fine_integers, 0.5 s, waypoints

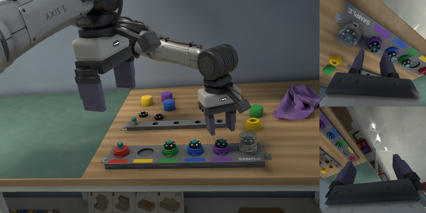R 446 50 293, 0 0 -100, 0 -100 0, 94. L 560 338 86, 0 0 -100, -81 -59 0, 42. Base. Camera 772 -411 500, -41 82 -41, 91 40 -11
44629,4951,29253,-31415,6,4,9400,56037,33768,8551,-27975,14225,-3,4223,0,0,0

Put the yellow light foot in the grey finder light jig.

44612,4965,29245,-31417,7,6,9400,55076,37281,11085,-27991,14230,43,4223,-28,-15,3
